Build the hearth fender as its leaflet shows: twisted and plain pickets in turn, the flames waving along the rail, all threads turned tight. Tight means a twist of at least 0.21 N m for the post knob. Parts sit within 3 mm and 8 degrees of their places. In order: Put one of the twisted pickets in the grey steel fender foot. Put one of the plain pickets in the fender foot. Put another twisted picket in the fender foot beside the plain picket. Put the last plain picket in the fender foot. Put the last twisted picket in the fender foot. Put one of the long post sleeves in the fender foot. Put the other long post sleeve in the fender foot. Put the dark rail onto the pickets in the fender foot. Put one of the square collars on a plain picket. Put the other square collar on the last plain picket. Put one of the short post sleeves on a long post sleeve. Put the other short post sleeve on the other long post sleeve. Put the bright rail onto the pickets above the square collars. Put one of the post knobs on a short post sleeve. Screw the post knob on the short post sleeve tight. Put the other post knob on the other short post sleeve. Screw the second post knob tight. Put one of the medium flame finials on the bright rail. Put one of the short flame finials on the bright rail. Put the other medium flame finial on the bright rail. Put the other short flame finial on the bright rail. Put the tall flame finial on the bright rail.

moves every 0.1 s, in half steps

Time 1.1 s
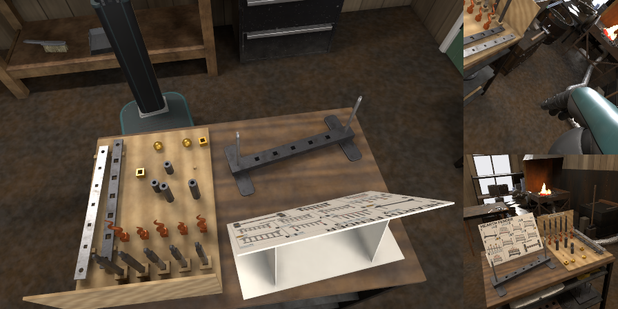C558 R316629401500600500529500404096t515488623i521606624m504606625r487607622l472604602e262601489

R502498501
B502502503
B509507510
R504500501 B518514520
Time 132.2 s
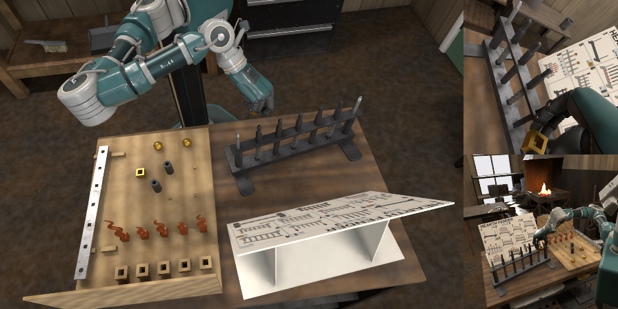C558 R513659385496600494584500446019t515529624i524563625m507563625r490541557l478541551e415628370

R597448509498554499500
R598454504498552499500
R599460500500552500500
R601468494500550500500
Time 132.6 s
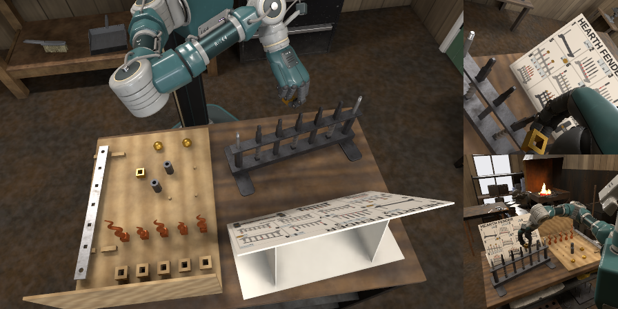C558 R534650385494600496558500418019t515529624i524563625m507563625r490542556l478541551e447619368

R600478491500544500500e615458532
R590492488498536499500e590454536
R573504488498528499500e569472530
R545518493498520499500
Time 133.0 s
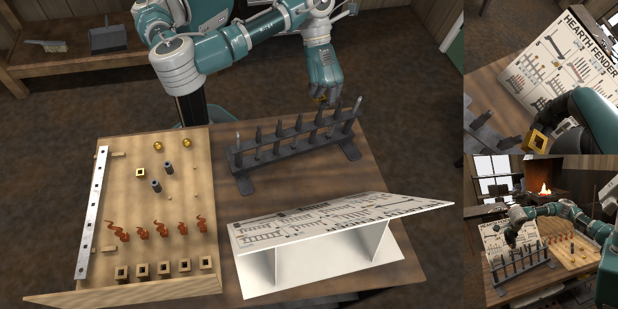C558 R552649383493600497535500406019t515529624i524563625m507563625r490542556l478541551e468611375

R521526495498512499500
R506518499
hold
hold
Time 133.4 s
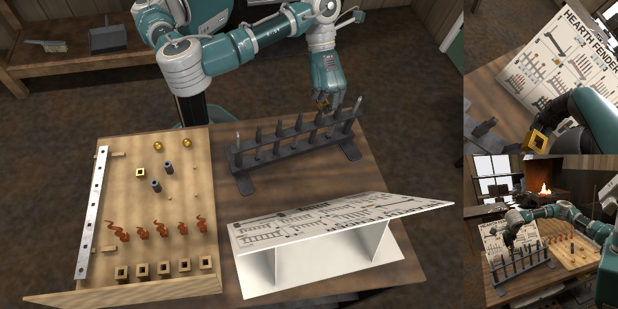C558 R553652382494600497532499405019t515529624i524563625m507563625r490542556l478541551e471612376

R500500503
hold
hold
R499498504500498497500
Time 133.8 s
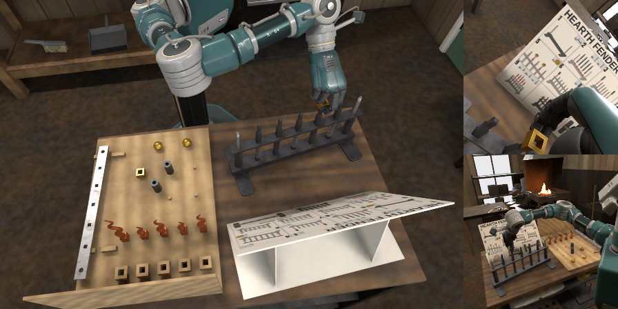C558 R553653382494600497532499405019t515529624i524563625m507563625r490542556l478541551e471613376

R498500503499496494500
R498506503501496496500
R499512502
R500516503
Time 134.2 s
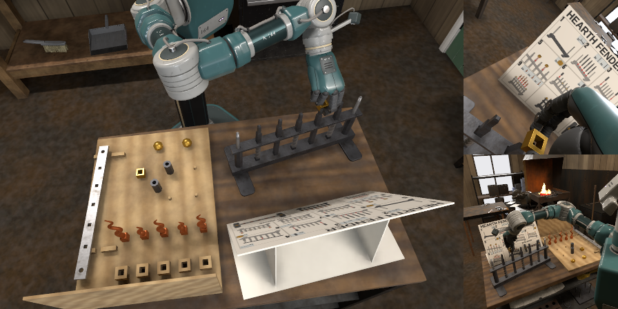C558 R553655382496600497534498406019t515529624i524563625m507563625r490542556l478541551e469614375

R500518503
R500518503
R499516502
R499516502
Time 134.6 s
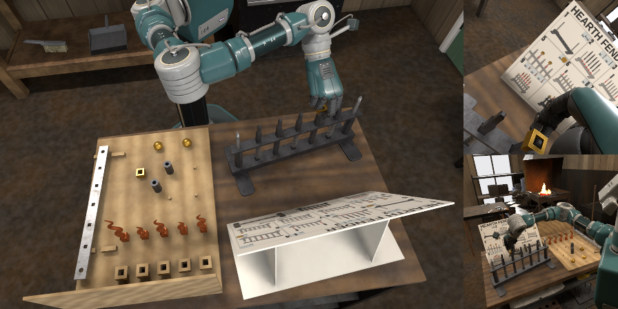C558 R553658382496600497534498406019t515529624i524563625m507563625r490542556l478541551e469616374

R500516503t502516495i499491497r500501499
R500516503
R499516504
hold
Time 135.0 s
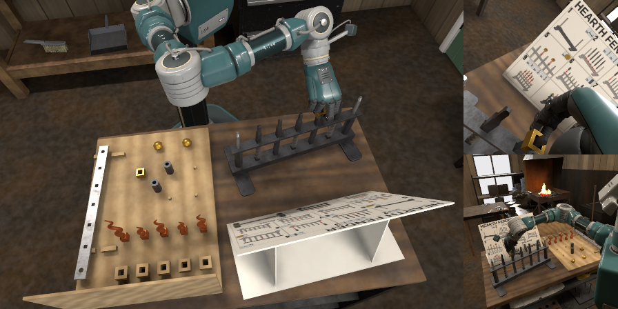C558 R553662382496600497535498406019t516529624i524563625m507563625r490543556l478541551e469618374

R500502503
hold
hold
R500516503
R500534503
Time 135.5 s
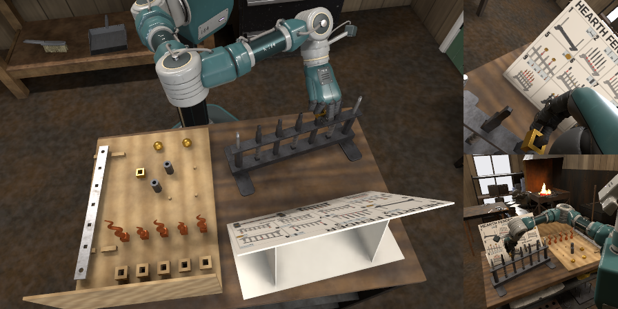C558 R553663382496600497535498406019t516529624i524563625m507563625r490543556l478541551e470619374

R500542503500502500500
R500534503e501512498
R499520504
hold
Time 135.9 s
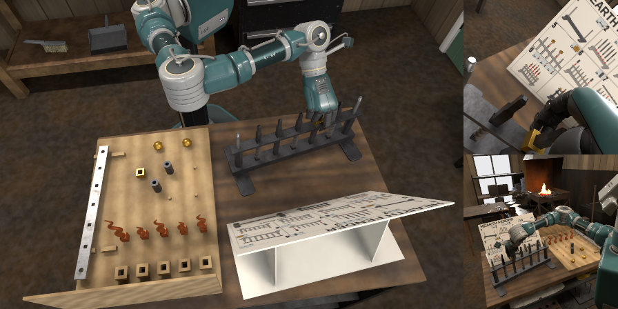C558 R553671382496600497534498406019t516529624i524563625m507563625r490543556l478541551e470622373

hold
hold
R500496503t501508498i499496499m499496499
R500490503t500501500i500499500m500499500
R500470503t500499500i500501500m500501500
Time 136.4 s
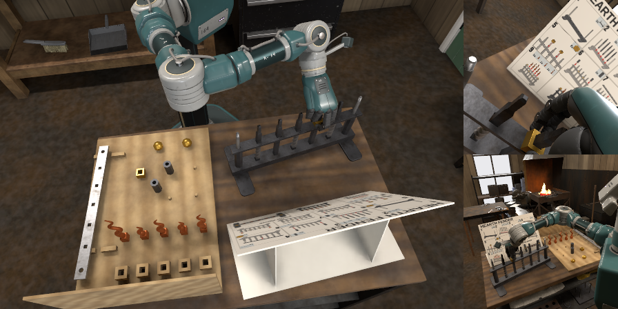C558 R553670382496600497534498406020t516528624i524564625m506564625r490543556l478541551e470621373

R500450503t500499500i500502500m500502500
R500432503t500498500i500502500m500502500
R498426503t500498500i500503500m500503500
R490432500t500495500i500506500m500507500r500499504l500499502
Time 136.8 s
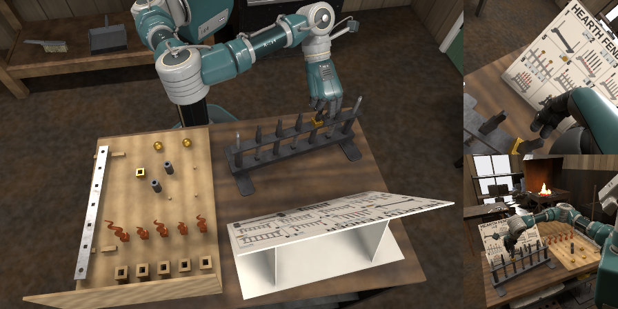C558 R553657382496600497534498406025t515526624i524566625m507566626r490543556l478541551e470616375

R478446499502500501500i500506500l501498505e480470500
R453458493503502502500r500498507l500499504
R427462489506502502500t500498500e432474485
R407472485510504503500r500500503l500500502e410478482
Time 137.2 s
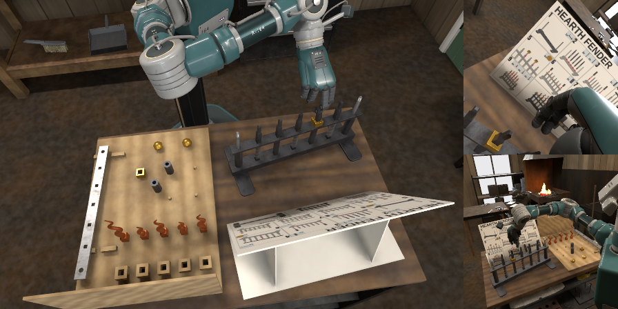C558 R544648380495600500533501406035t515522624i524572625m507572626r490541562l478540555e461610373

R399482483513504502500r500500502e401492483
R394496483516504505500r500500502e399512483
R395502481521504505500r500500502l500500502e399522486
R397508482521506505500r500500502e398530491
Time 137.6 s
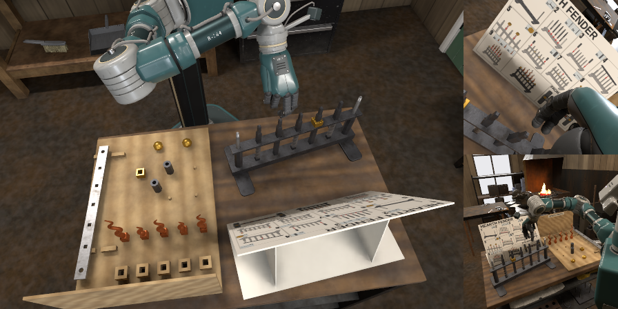C558 R522646376494599512530513405036t515521624i524572625m507572626r490541565l478540557e439611370

R397512482521506505500e398532498
R394518483519506504500l501500501e396534507
R396520484515506503500e395536513
R397526485510508503500e396536521
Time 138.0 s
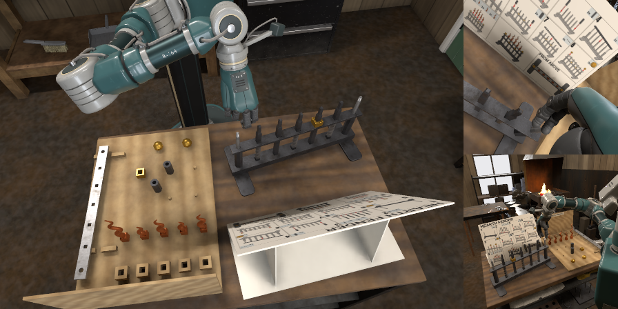C558 R499649373493596526525527407036t515521624i524572625m507572626r490541566l479540559e417618371

R399530483506508502500l500499501
R400534484502508501500
R400536484496508502500
R403538487490508503500
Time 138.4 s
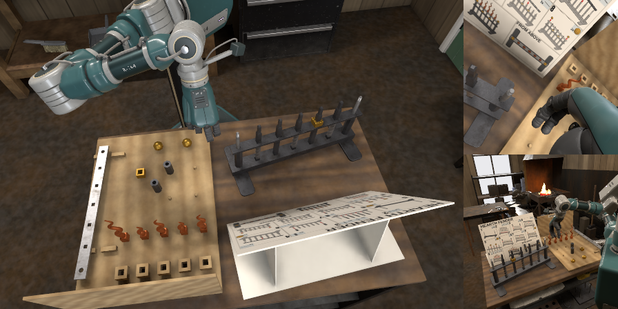C558 R478657369494596528519528406036t515521624i524572625m507572626r490541566l478539560e396627378

R405542485486508502500
R406546486483508503500
R406548486482508502500
R408550488479506502500
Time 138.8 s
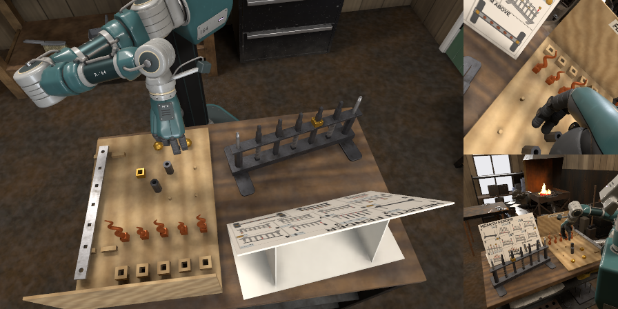C558 R457666365494598517513518403036t515521624i524572625m507572626r490541566l478539560e377635393

R409554489479504502500
R412556488479502502500
R413558487482502502500
R418562487487502501500e452522611
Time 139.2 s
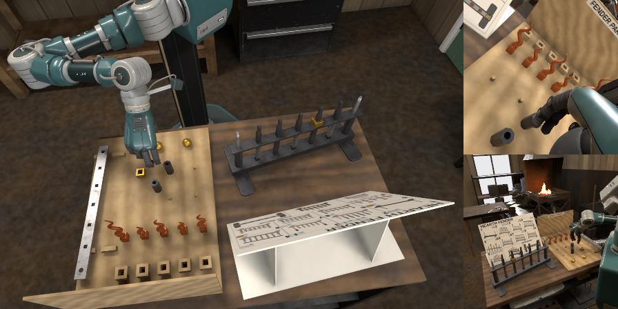C558 R438679362493600503511504401036t515521624i524572625m507572626r490541566l478539560e362641415

R425564488492500501500
R445558490
R465548494
R485528497
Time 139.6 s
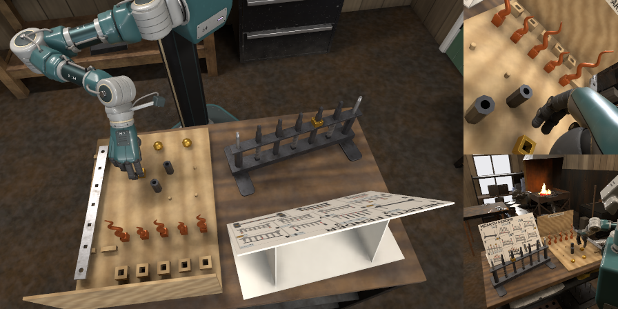C558 R425691359493600500512501401036t515521624i524572625m507572626r490541566l478539560e356643431

R496510499
hold
hold
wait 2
R506500499
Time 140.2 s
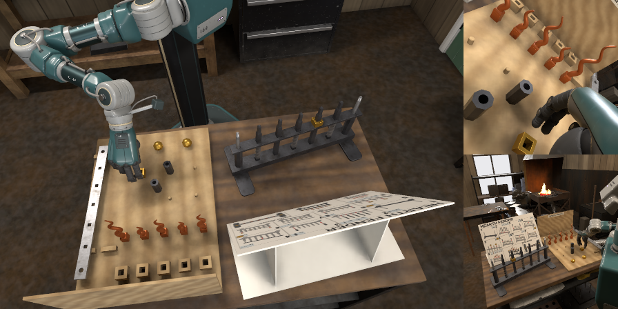C558 R425692359493600500511500401036t515521624i524572625m507572626r490541566l478539560e356643431

hold
hold
hold
Re502512501
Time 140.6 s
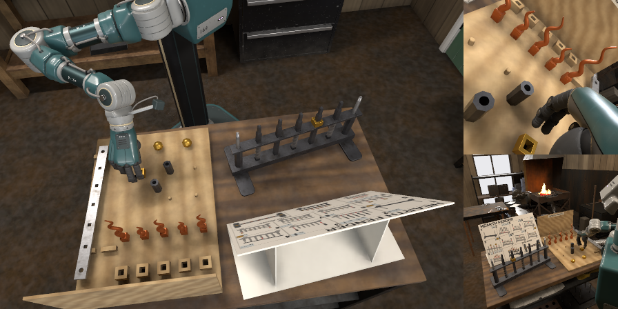C558 R425692359493600500511500401036t515521624i524572625m507572626r490541566l478539560e356643431

R500498500e501528506
Re505546506
Re508554506
Re508554506
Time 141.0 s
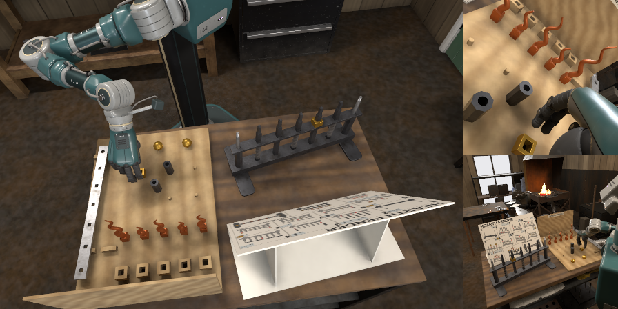C558 R425692359493600500511500401036t515521624i524572625m507572626r490541566l478539560e357651432

Re511556505
Re514558505
Re516558505
R502500501e519556504
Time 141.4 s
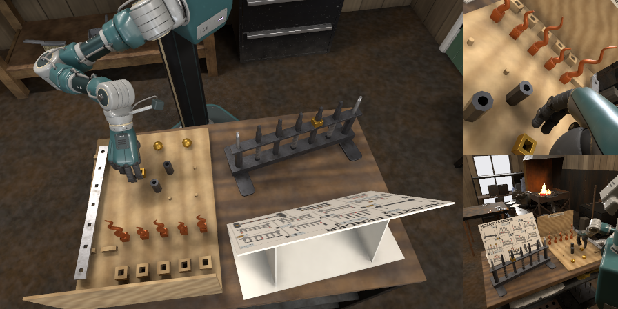C558 R425692359493600500511500401036t515521624i524572625m507572626r490541566l478539560e360663432

Re515540503
hold
hold
R502502501500502500500
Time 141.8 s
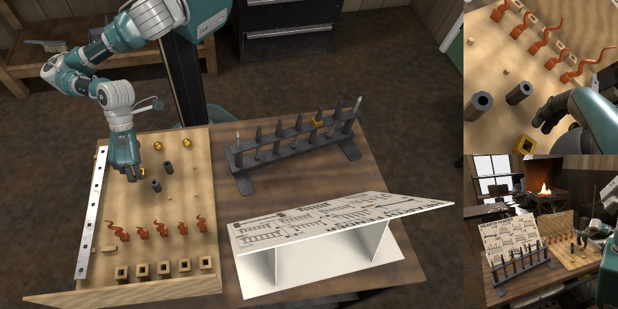C558 R425692359493600500511501401036t515521624i524572625m507572626r490541566l478539560e362668432

R502514504
R502526504498504499500
R502528504
R502524501
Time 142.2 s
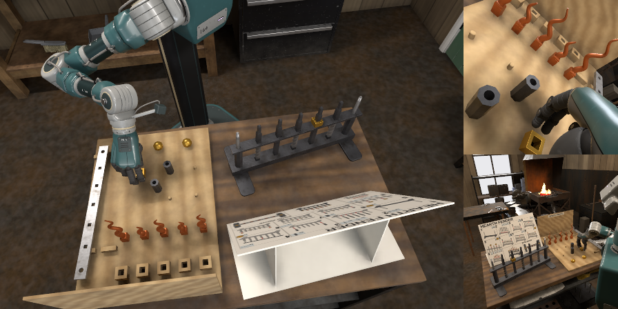C558 R425697359493600499509500400036t515521624i524572625m507572626r490541566l478539560e362668434

R502514501
hold
hold
Rt500502500i499497500m500497500
Rt500505500i499495500m500494500
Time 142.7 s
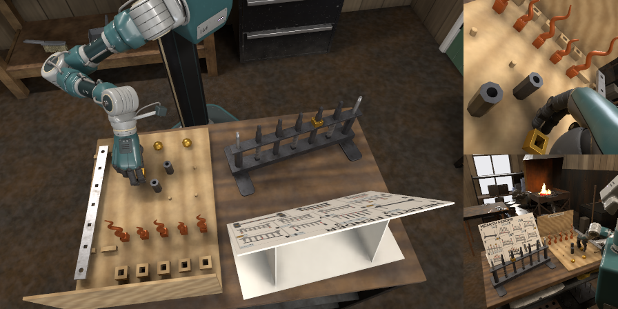C558 R425699359493600499509500400034t515522624i524571625m507571626r490541566l478539560e362668435

hold
Rt500504500i500495500m500494500
Rt500504500i500495500m500494500
Ri500495500m500494500
